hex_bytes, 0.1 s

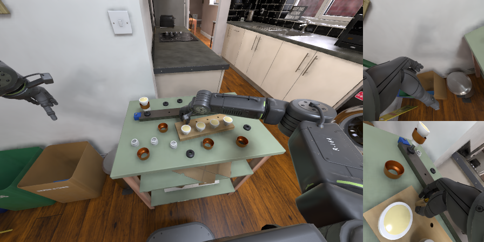R 19 446 452, 0 100 0, -55 0 83, 21, tips 13 22 104, 20 56 106, 5 57 106, -8 34 55, -18 33 50. L -447 270 329, 0 100 0, 61 0 -80, 81, tips 13 10 103, 18 -89 104, 3 -90 105, -11 -90 102, -24 -88 86. Base. Head -9 44. Camera 491, 0 70 71, 100 0 0

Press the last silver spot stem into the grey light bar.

800800800800800800BBB800800800800800800800800800800800800800800800800800800800800800000800800800800800800800800800800800800800800800800800800800800
